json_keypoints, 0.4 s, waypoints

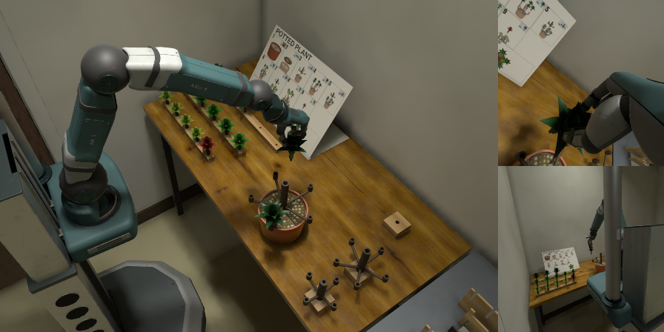R 617 -93 1031, -1 -8 -100, 100 -8 -1, 16, tips 15 24 124, 15 66 125, 7 44 63. Base. Camera 104 -806 1976, 29 56 -77, 88 -47 0
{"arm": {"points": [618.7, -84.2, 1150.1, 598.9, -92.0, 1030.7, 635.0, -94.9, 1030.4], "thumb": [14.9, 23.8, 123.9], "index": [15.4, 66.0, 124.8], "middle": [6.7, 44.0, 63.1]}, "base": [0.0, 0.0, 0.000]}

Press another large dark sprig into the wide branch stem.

{"arm": {"points": [591.2, -231.0, 1153.3, 576.2, -235.3, 1033.9, 596.1, -242.3, 1033.5], "thumb": [20.2, 65.8, 105.8], "index": [22.9, 26.1, 103.9], "middle": [6.7, 44.0, 63.0]}}
